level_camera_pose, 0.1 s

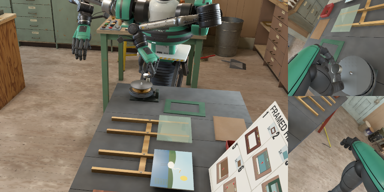R -260 479 1365, 0 100 -1, -2 -1 -100, 96, tips 15 -31 111, 21 125 111, 4 126 113, -13 126 109, -29 121 88. L 28 542 1258, 0 100 -1, -66 0 75, 10, tips 18 -30 106, 18 -64 108, 6 -45 62, -10 -42 56, -22 -42 51. Base. Camera 644, 1 45 89, 100 -3 0
R435620591500600499498499400096t500500500i500500500m500500500r500500500l500500500 L507636565500600499434500575010t500500500i500500500m500500500r500500500l500500500 B500500500

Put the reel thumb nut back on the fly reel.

Rt499501501l500501499 L503636564500600499415500553000t499496498i501507497m500501501
